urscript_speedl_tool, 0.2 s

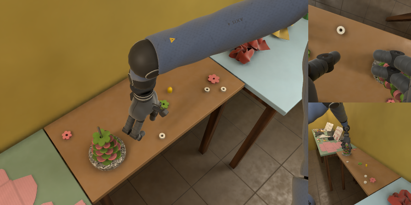R -35 767 442, -1 100 -2, -58 -3 -81, 59, tips 0 -49 176, 15 32 161, -15 33 161. Base. Camera 893, 0 82 58, 100 0 0

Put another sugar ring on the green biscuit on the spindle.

speedl(in_tool([0.061, -0.089, 0.119, -0.03, 0.00, 0.22]), a=5)
rq_move(185)
set_thumb([0.000, 0.039, -0.050])
set_index([0.000, -0.010, 0.005])
set_middle([0.000, -0.009, 0.003])
set_base([0.000, 0.000, 0.00])
